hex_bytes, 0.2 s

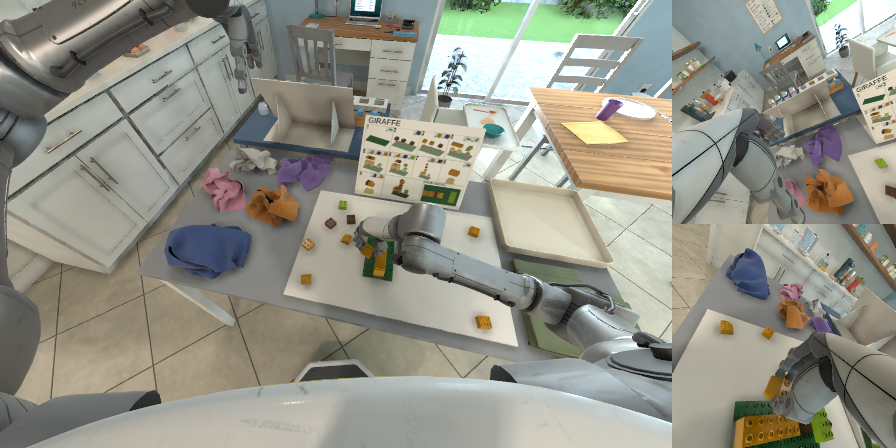R 96 607 356, 1 100 1, -77 0 64, 26, tips 15 29 134, 26 71 136, 7 71 135, -11 47 60. L -180 210 549, 0 100 0, 6 0 -100, 104, tips 9 10 133, 25 -112 135, 6 -113 135, -11 -113 131. Base. Camera 725, 0 80 59, 100 0 0

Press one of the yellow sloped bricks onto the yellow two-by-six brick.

8056BC8167FC7FC500E537FF7F18077FC8128057FF80C807800800800805800800800800800000800800800800800800800800800800800800800800800
